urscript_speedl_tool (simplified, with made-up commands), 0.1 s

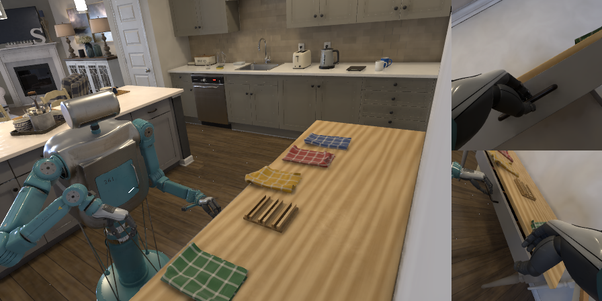R -441 675 807, 8 100 -5, 100 -8 -2, 34, tips 15 22 124, 21 71 126, 4 71 125. L -132 844 1070, 49 52 -70, -44 84 32, 1, tips 15 -39 125, 21 -58 125, 4 -52 125. Base. Camera 1616, -5 43 90, 99 11 0

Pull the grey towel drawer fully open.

right: speedl(in_tool([0.000, 0.000, 0.000, 0.00, 0.00, 0.00]), a=5)
right: rq_move(164)
right: set_thumb([0.000, 0.000, 0.000])
right: set_index([0.000, 0.000, 0.000])
right: set_middle([0.000, 0.000, 0.000])
left: speedl(in_tool([0.000, 0.000, 0.000, 0.00, 0.00, 0.00]), a=5)
left: rq_move(254)
left: set_thumb([0.011, -0.074, -0.036])
left: set_index([-0.009, 0.047, -0.021])
left: set_middle([-0.001, 0.023, -0.012])
set_base([0.000, 0.000, 0.00])
